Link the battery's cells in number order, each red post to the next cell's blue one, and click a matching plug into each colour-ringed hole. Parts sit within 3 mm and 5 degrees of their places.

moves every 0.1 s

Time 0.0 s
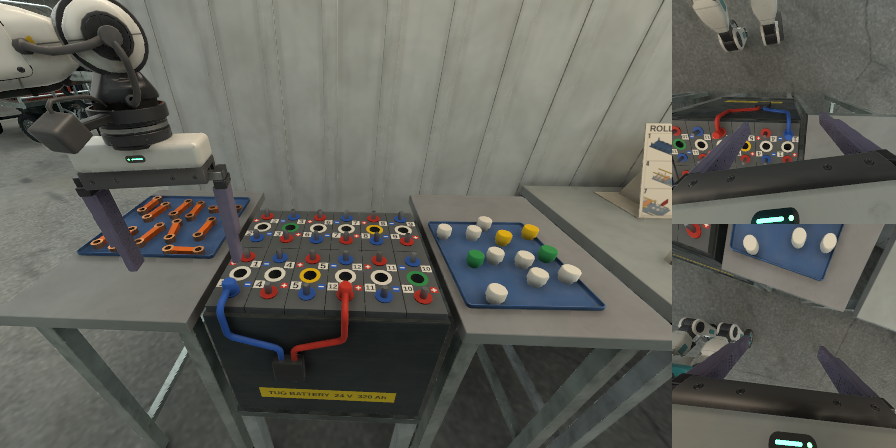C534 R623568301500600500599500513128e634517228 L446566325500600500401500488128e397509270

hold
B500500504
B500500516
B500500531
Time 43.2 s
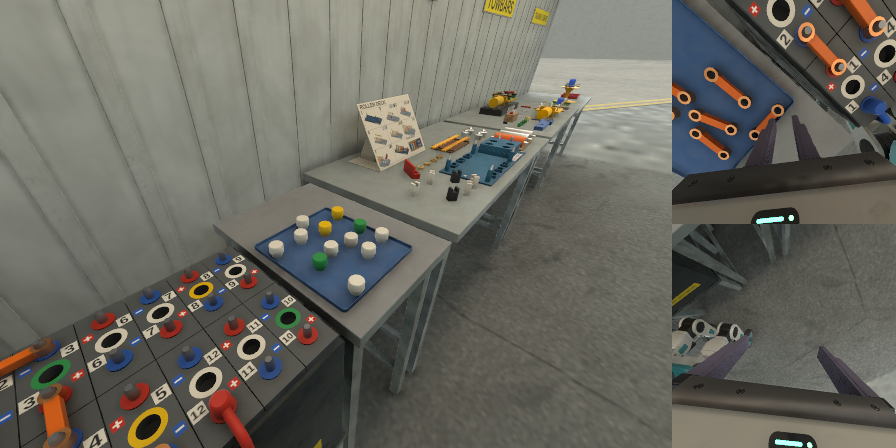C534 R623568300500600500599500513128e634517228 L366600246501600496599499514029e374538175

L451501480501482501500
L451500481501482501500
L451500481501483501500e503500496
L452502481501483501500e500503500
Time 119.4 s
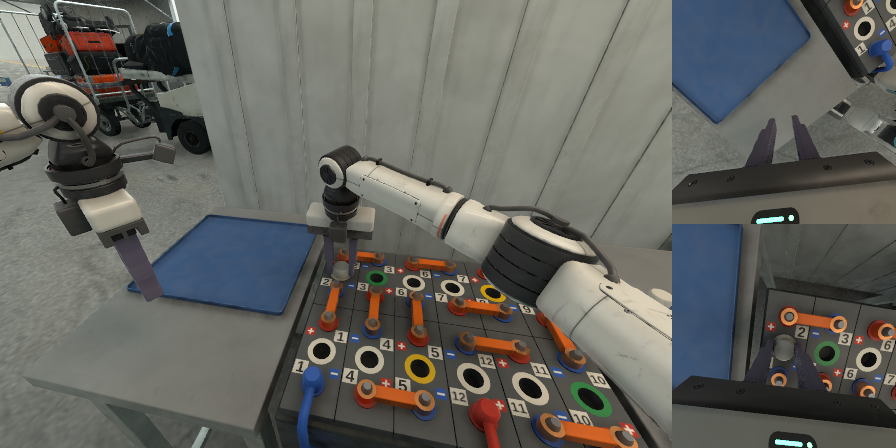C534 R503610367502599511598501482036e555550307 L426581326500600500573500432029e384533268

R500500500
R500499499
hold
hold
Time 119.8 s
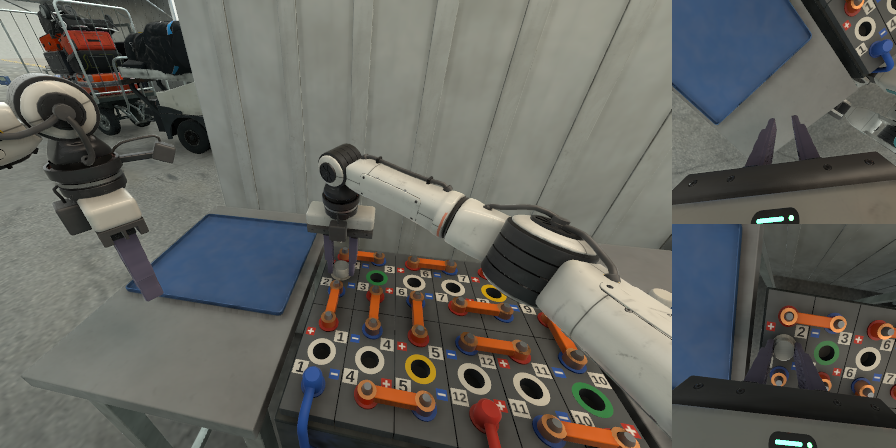C534 R504610367502599510598500481036e555550306 L426581326500600500573500432029e384533267

hold
R500500500500501499514
hold
R500500500500500500500
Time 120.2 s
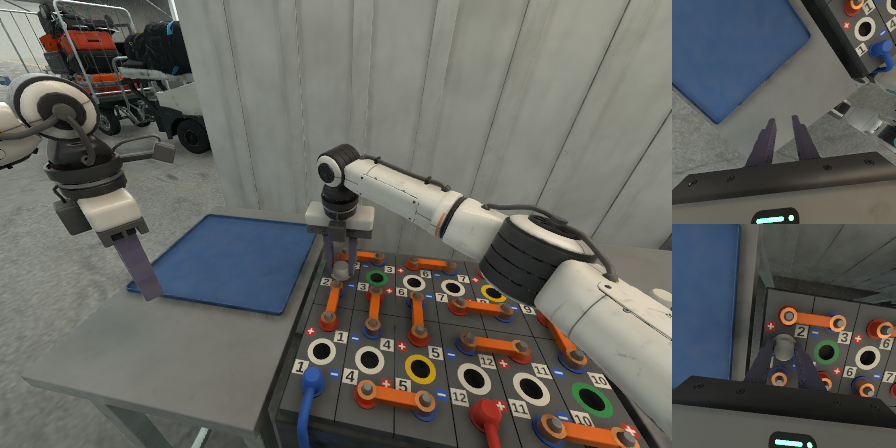C534 R504610367503599510598499481036e554549306 L426581326500600500573500432029e384533267

hold
hold
hold
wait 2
R500489500
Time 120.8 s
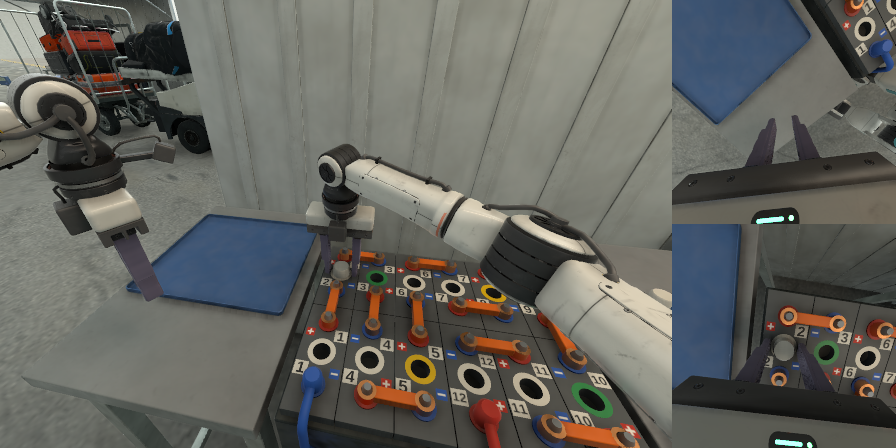C534 R504610367502599510598500481050e555550306 L426581326500600500573500431029e384533267

R500480501
R500484504
R501494507
hold
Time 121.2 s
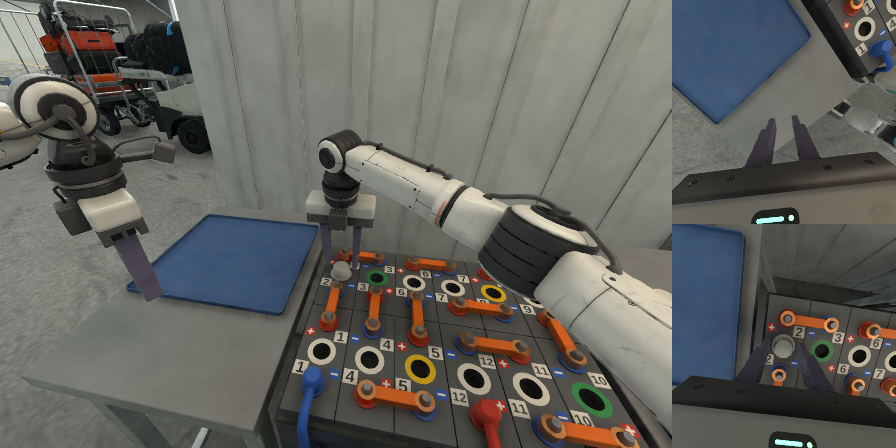C534 R504604368502599510598500481050e553546306 L426581326500600500573500432029e384533267

R500500502
hold
R500500500500500500464
hold
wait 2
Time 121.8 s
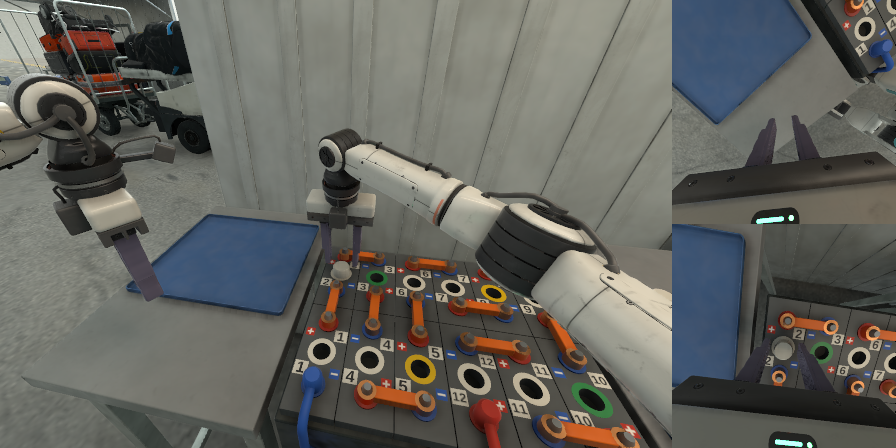C534 R504604369502599510598500481048e552546306 L426581326500600500573500432029e384533267

hold
hold
hold
hold
R500504500
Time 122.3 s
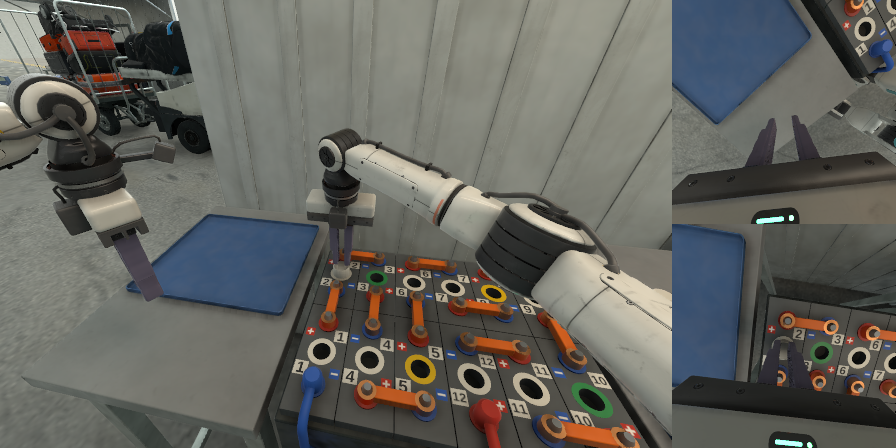C534 R504604369502599510598500481014e552546306 L426581326500600500573500432029e384533267

R500510501
R500511501
hold
hold
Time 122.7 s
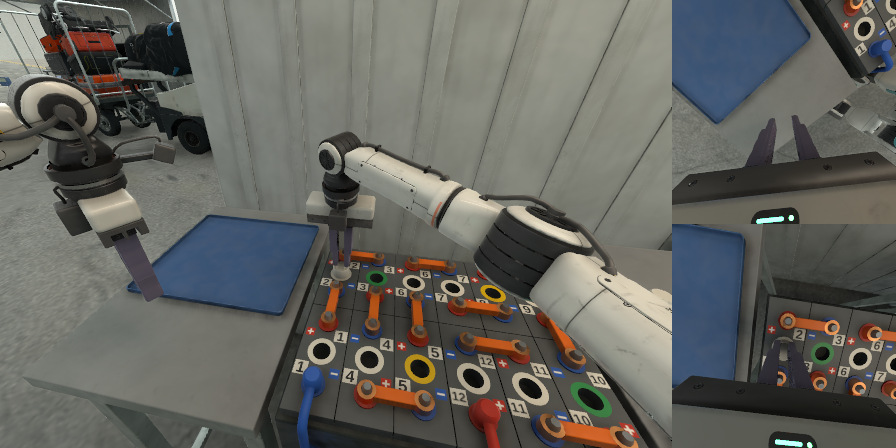C534 R504605369502599511598500481014e552547307 L426581326500600500573500431029e384533267

R501521501
R501530501
R501532502
hold
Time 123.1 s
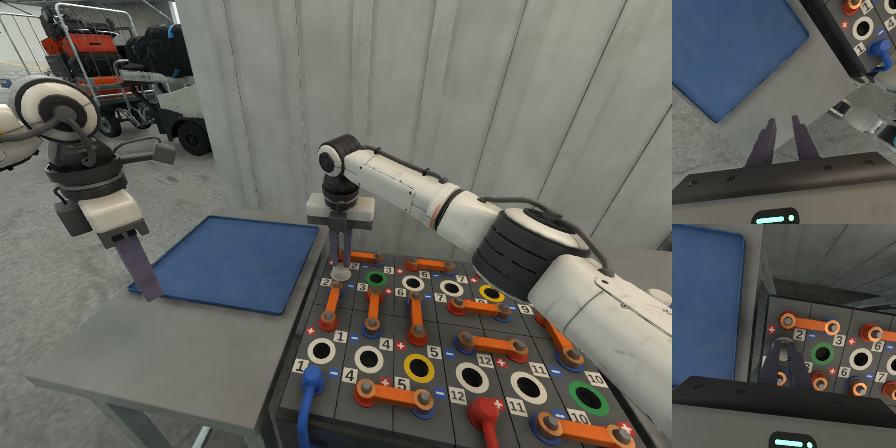C533 R504605370502599511598500481014e552548308 L426581326500600500573501431029e384533268

hold
hold
R501514501
R501499500
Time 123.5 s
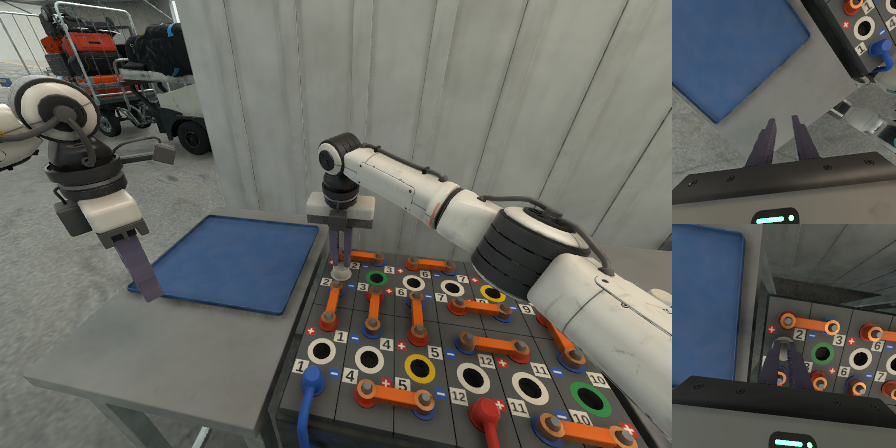C534 R504605369502599510598500481014e551547306 L426581326500600500573500432029e384533267

R500495500
R500495500
hold
hold
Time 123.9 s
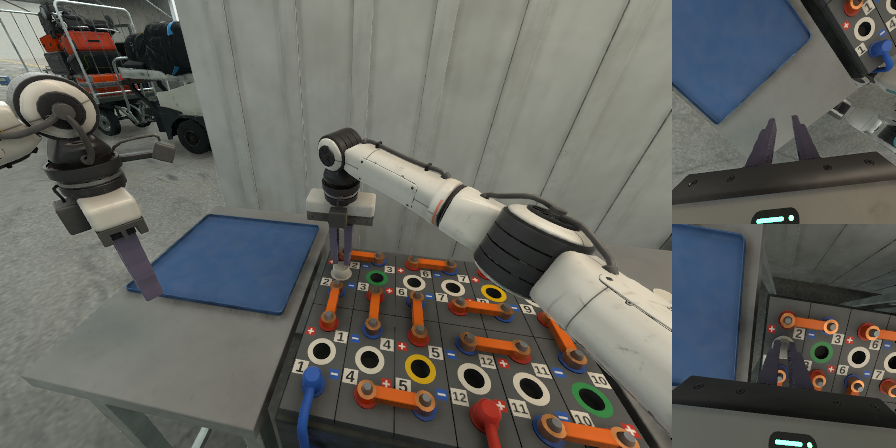C534 R504604369502599510598500481014e552546306 L426581326500600500573500431029e384532267

hold
hold
R505494496500500500536e511494501
R512488492e521493502
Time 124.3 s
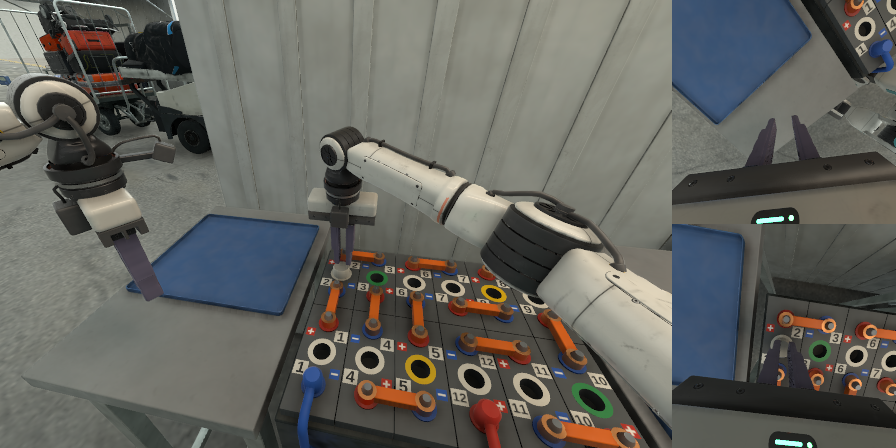C534 R505602368502599511598500481014e554546306 L426581326500600500573500432029e384533267

R524488484499500500500e535501501
R534493477e548508498
R541498472e555510494
R543499470498500500500e555508489
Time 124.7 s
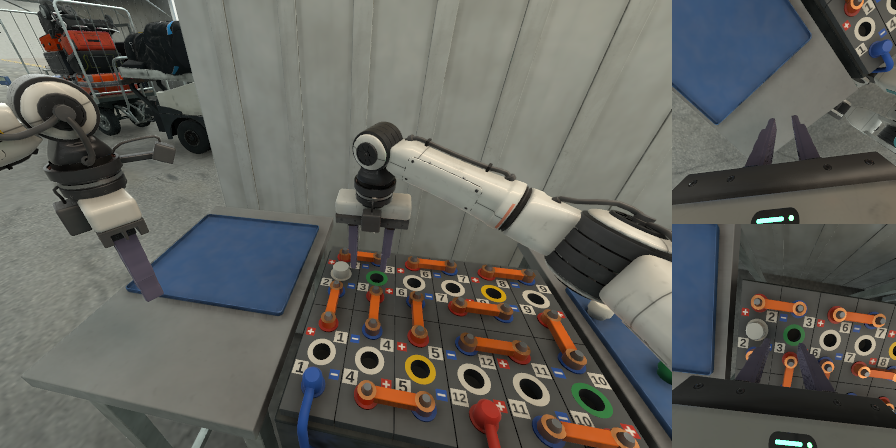C534 R520599357502599510598500481050e573548305 L426581326500600500573500432029e384533267

R545500468
R545500469498500500500
R545501469498500500500
R545501469497500500500
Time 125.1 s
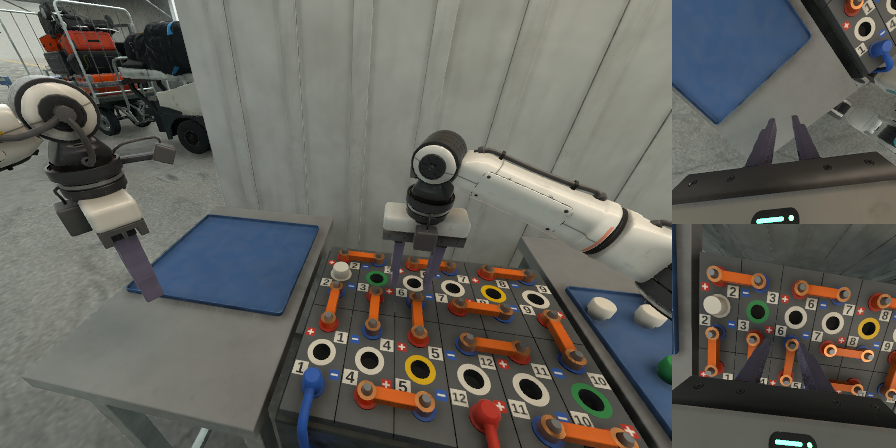C534 R539599344502600509598500481050e595551298 L426581326500600500573500432029e384533267

R545500469
R545500469498500500500
R545500469498500500500
R545501468
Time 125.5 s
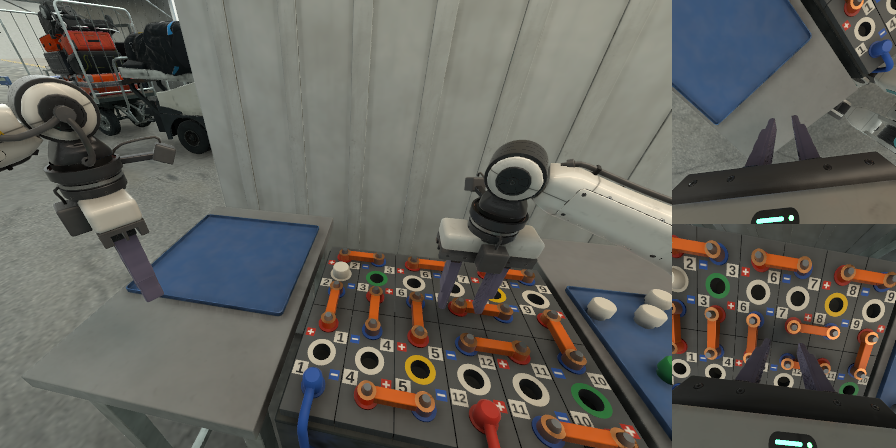C534 R559599330501600507598500481050e614551284 L426581326500600500573500432029e384533267

R545500469498500500500
R544500469
R544500469498500500500
R544500470498500500500
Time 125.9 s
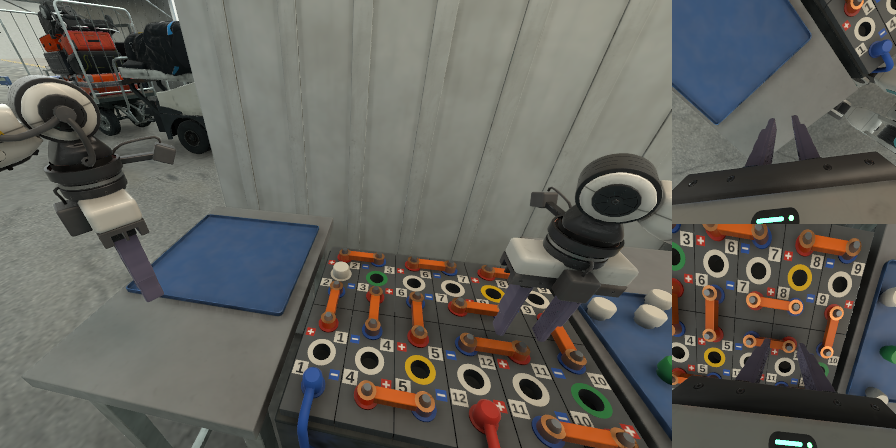C534 R578599317501600505598500481050e629548265 L426581326500600500573500432029e384533267

R544500470498500500500
R545500469498500500500
R545500469
R544500469498501500500
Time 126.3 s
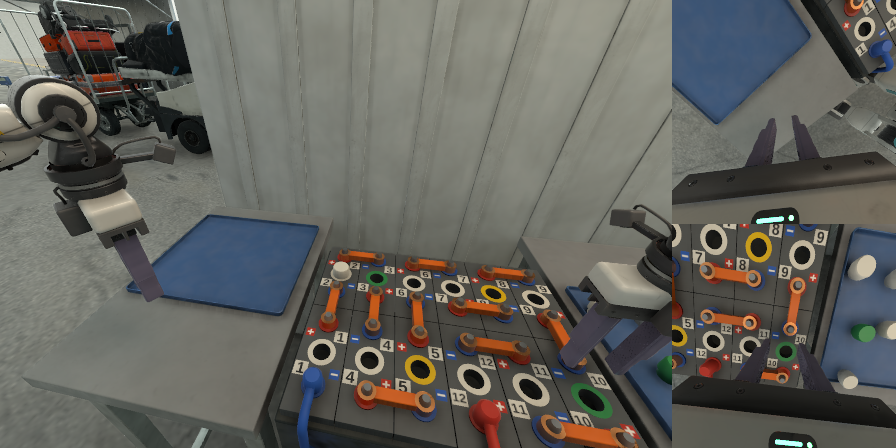C534 R597599303500600503598500481050e637540241 L426581326500600500573500432029e384533267

R544500469e503485449
R544500470e499488450
R544500470499500500500e495486454
R544500469498500499500e493487457
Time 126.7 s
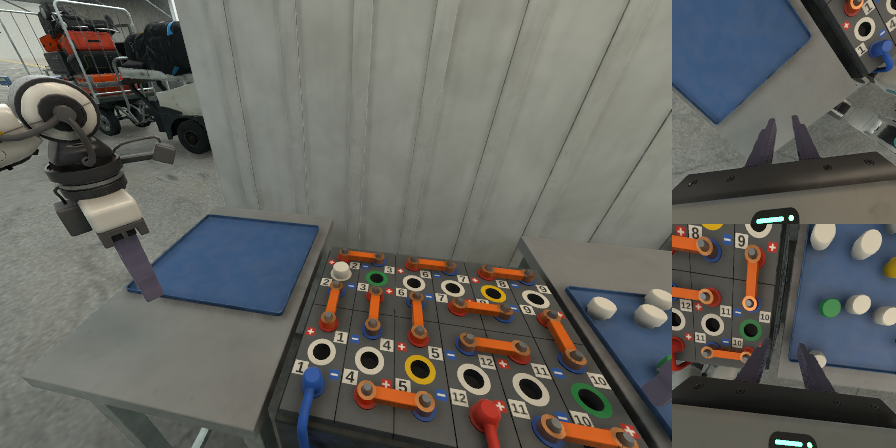C534 R616599290500600502598500481050e636533218 L426581326500600500573500432029e384533267

R541500471e491489464
R537500475499500500500e491491471
R529501481e493494480
R520502487499500500500e496498488
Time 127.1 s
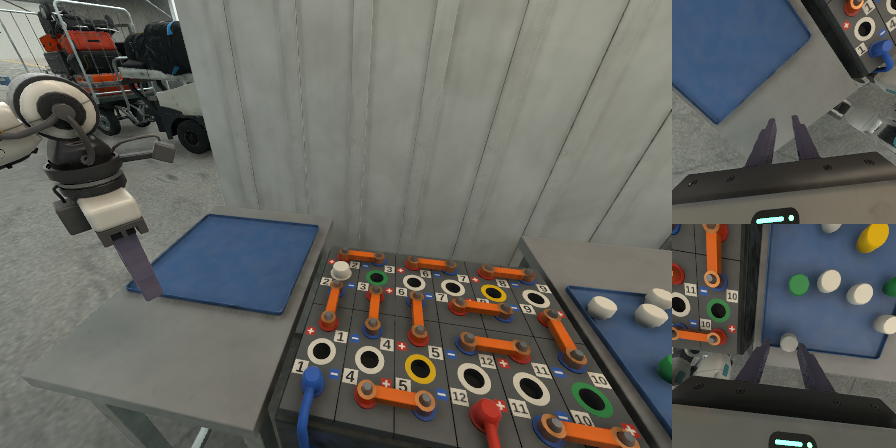C534 R630599280500600501598501481050e633529205 L426581326500600500573500432029e384533267

R510504493
R503505498
hold
hold
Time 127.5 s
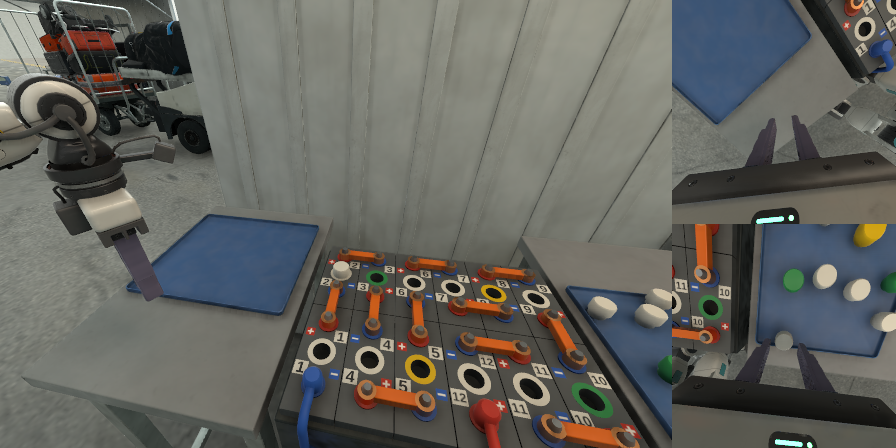C534 R632601279500600500598500481050e632529204 L426581326500600500573500432029e384533267

hold
R500517501
R500531502500500500460
R500526501500500500460
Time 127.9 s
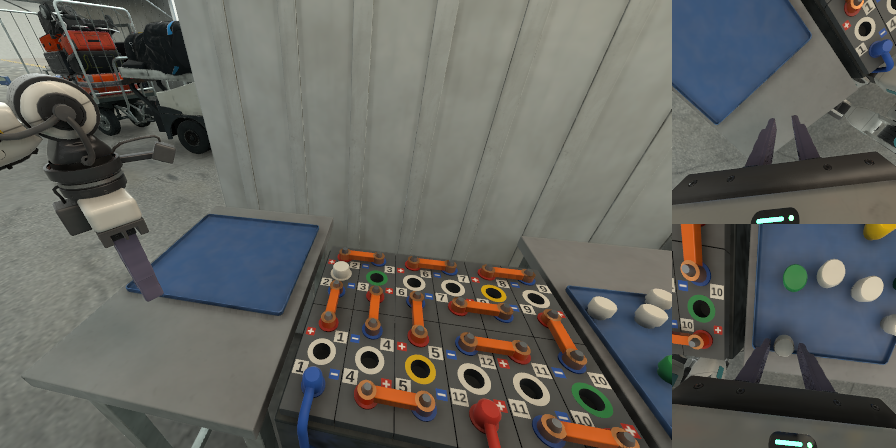C534 R632609279500600500598500481050e633529205 L426581326500600500573500432029e384533267

R500511500500500499460
R500502500500500499460
hold
hold
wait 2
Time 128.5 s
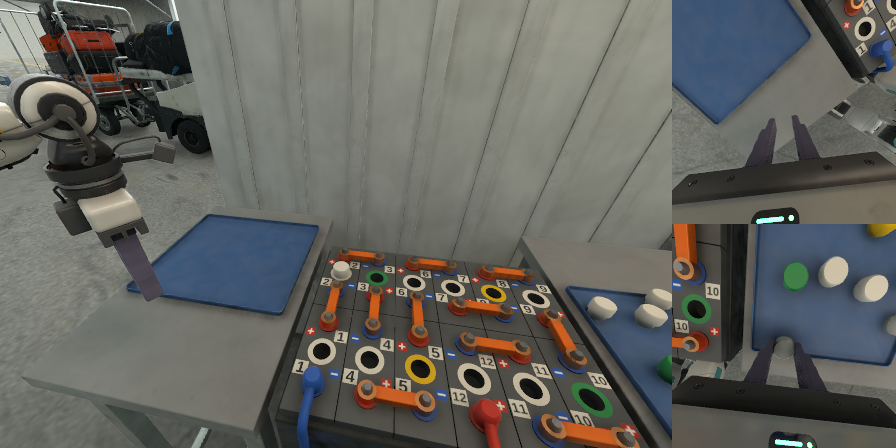C534 R632610279501600500598499481036e633529206 L426581326500600500573500432029e384533267

R500492500
R499482501
R493470502
R484465504
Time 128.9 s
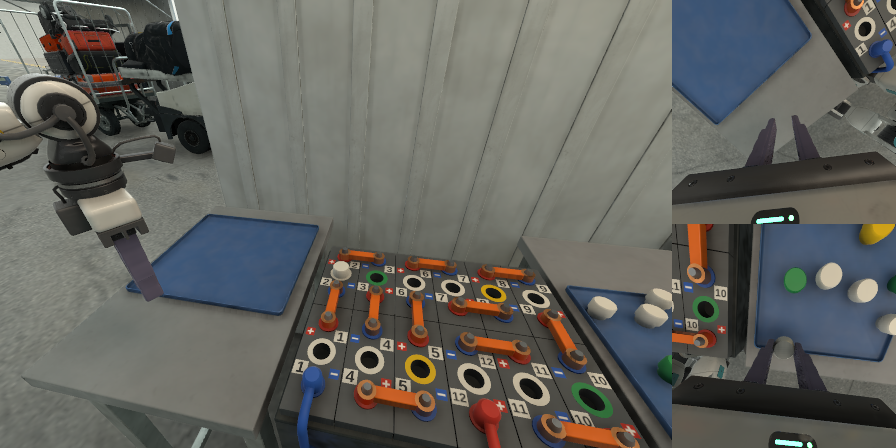C534 R631603280501600500598499481036e632528205 L426581326500600500573500432029e384533267

R470474508e504504510
R456486512e507507520
R450494514e508507528
R449499514500500501500e508509532
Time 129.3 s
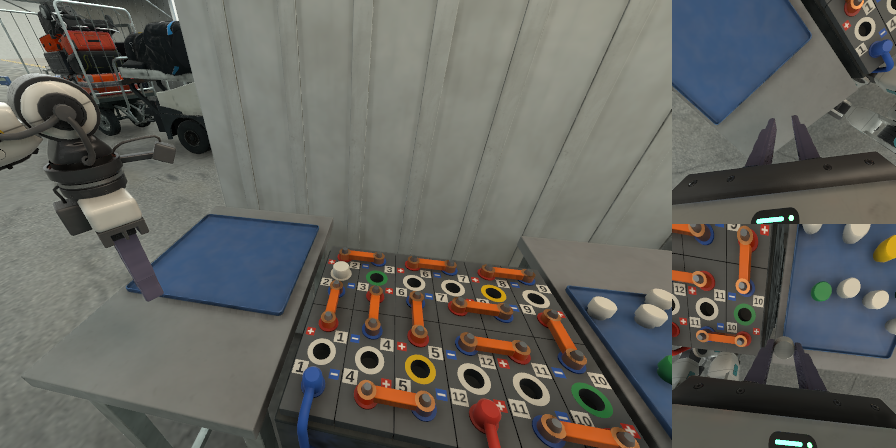C534 R614595284501600500598499481036e635530213 L426581326500600500573500432029e384533267

R449501514
R449501514
R448500514
R449500514
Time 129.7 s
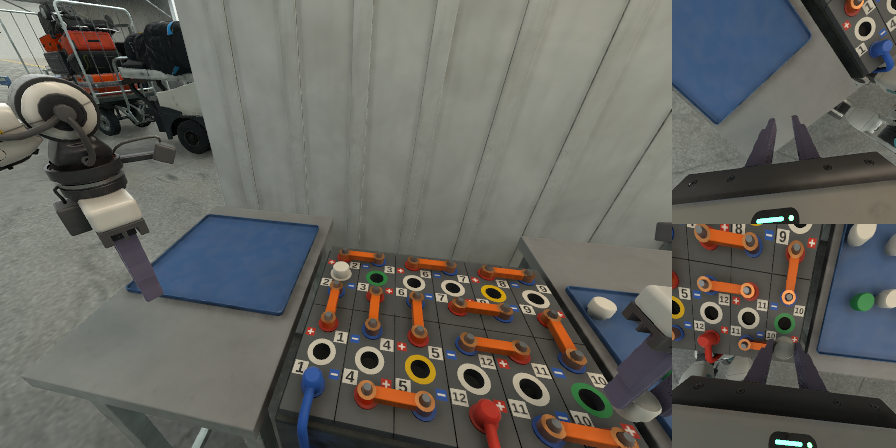C534 R592595290501600500598499481036e637536232 L426581326500600500573500432029e384533267

R449500514
R449501514
R449501514
R449500514e474517559
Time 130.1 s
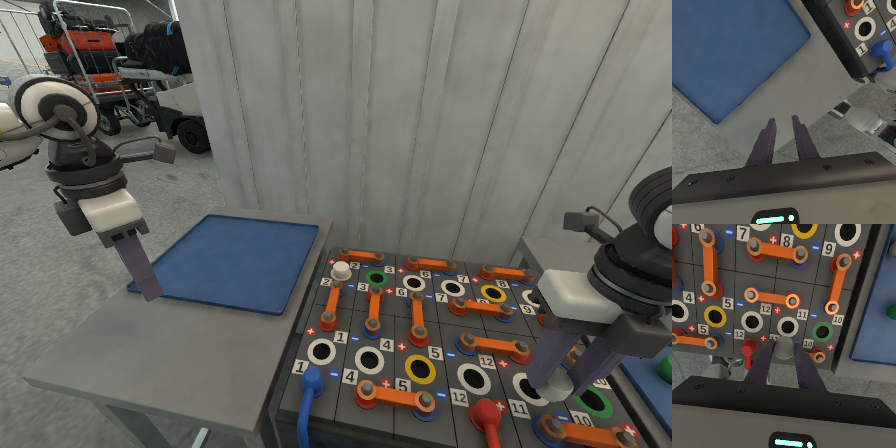C534 R570595297501600500598499481036e631546259 L426581326500600500573500432029e384533267

R448500513e467512557
R448500514e464505552
R448500514e465495545
R449500514e463488540
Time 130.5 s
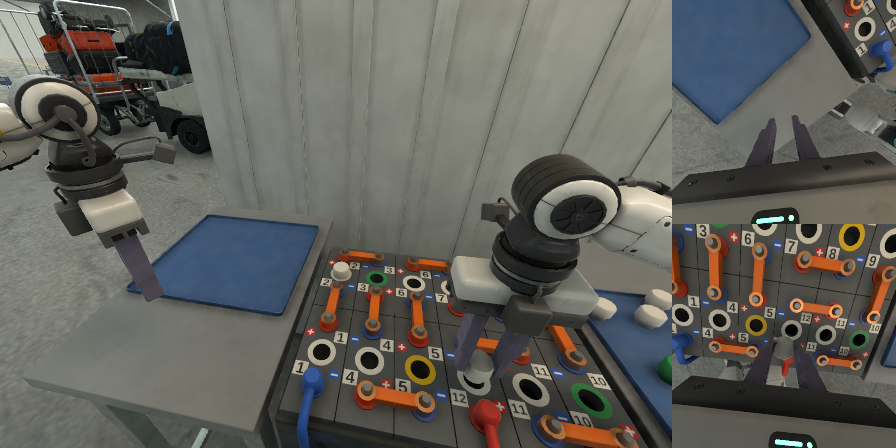C534 R547595303501600500598499481036e616548282 L426581326500600500573500432029e384533267

R449500514e460484536
R449500514e458488532
R449500513e456493528
R449500513
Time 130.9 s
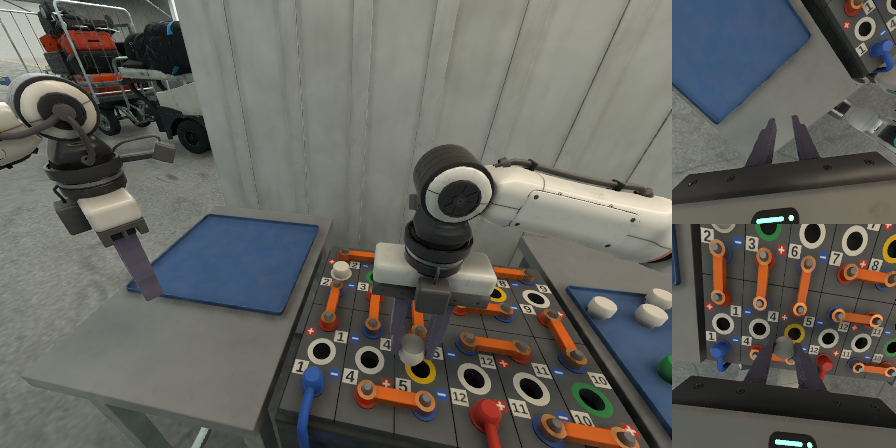C534 R525595309501600499598499481036e597543297 L426581326500600500573500432029e384533267

R449500514
R449501514
R453503513
R459505511
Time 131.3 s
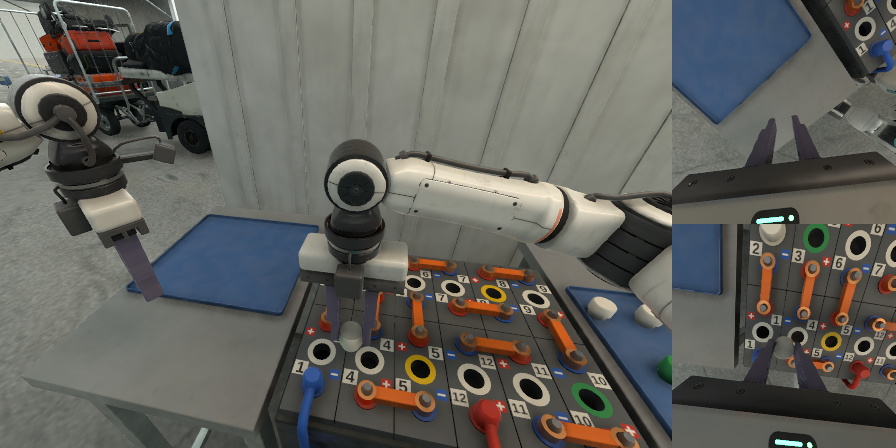C534 R504596315501600499598499481036e576543305 L426581326500600500573500432029e384533267

R469508509
R479510506
R490511503
R498510501
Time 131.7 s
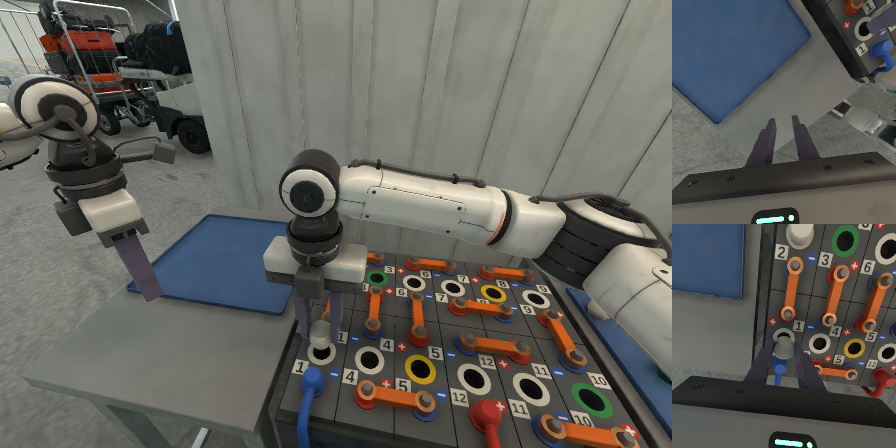C534 R494600318501600500598499481036e567544306 L426581326500600500573500431029e384533267

R500506500
R500502500
hold
hold
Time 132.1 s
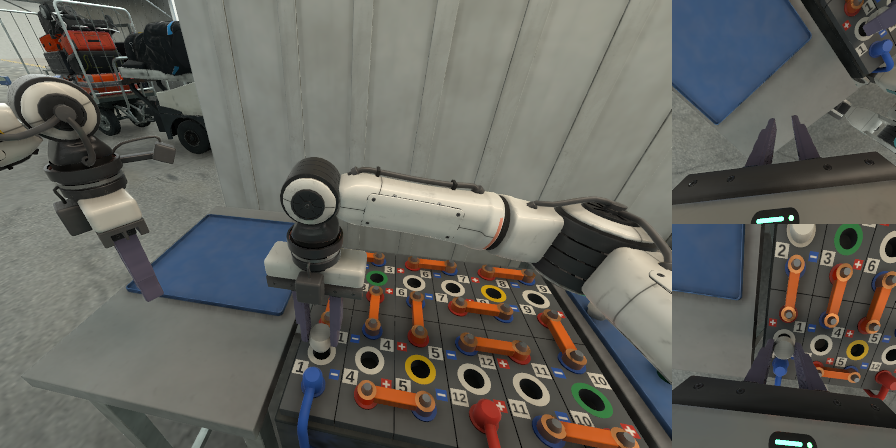C534 R494601318500600500598500481036e567545306 L426581326500600500573500432029e384533267

R501508500
R501516501
R500518501
R500515500
